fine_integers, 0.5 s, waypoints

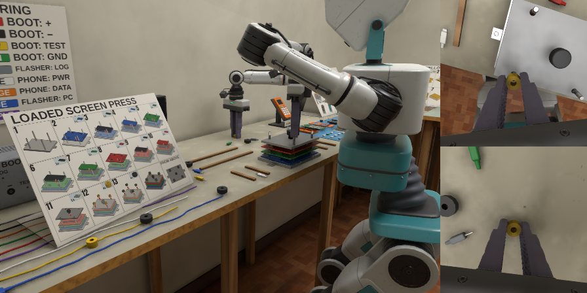R 614 -255 14, 0 0 -100, 90 -43 0, 20. L 287 1 117, 0 0 -100, 9 -100 0, 21. Base. Camera 41 1080 390, 42 -86 -28, -90 -44 -1
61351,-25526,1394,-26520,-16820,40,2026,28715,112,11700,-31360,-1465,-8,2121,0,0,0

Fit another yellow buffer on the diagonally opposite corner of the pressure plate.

61348,-25519,1397,-26516,-16830,18,1624,28665,83,10889,-31366,-1453,-7,1661,-2,5,4
